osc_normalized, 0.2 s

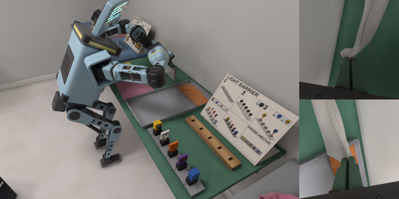R 557 -250 176, 64 -2 -77, 77 0 64, 2. L 555 -37 178, 65 0 -76, -76 -1 -65, 2. Base. Camera -133 -1253 830, 35 70 -62, 89 -45 0

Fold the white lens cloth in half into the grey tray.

[0.000, 0.000, 0.000, 0.000, 0.000, 0.000, 1.00, 0.000, 0.000, 0.000, 0.000, 0.000, 0.000, 0.98, 0.000, -0.130, 0.000]
